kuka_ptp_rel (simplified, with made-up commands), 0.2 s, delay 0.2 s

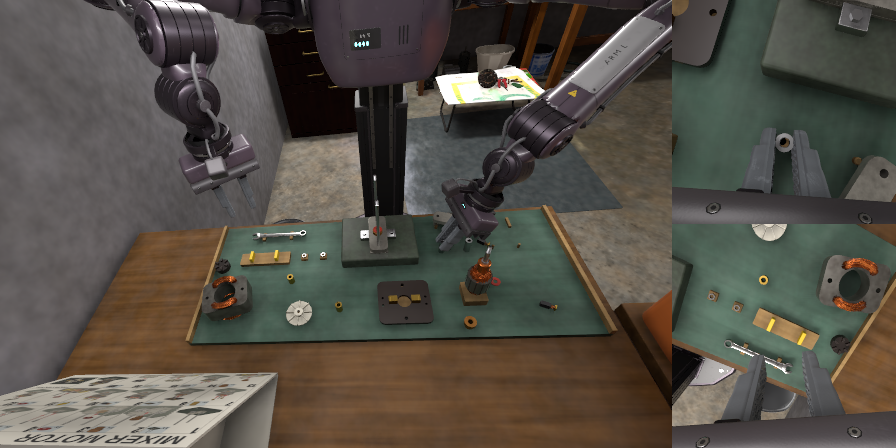R joints 126 52 -125 107 -78 19 -71, 466 -274 229, 0 0 -100, 53 -85 0, 29. L joints 89 54 -120 113 -37 -2 -115, 423 118 44, 10 -44 -89, -98 -20 -1, 13. Torso joints 749. Base. Camera 879 -22 623, -66 -13 -74, -6 99 -13

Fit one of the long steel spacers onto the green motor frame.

R: PTP_REL {A1 -0.03, A2 -0.03, A3 -0.01, A4 -0.07, A5 0.01, A6 0.01, A7 -0.03}
L: PTP_REL {A1 4.06, A2 0.39, A3 3.19, A4 3.30, A5 -4.99, A6 1.68, A7 4.71}
L: GRIP(8.9)
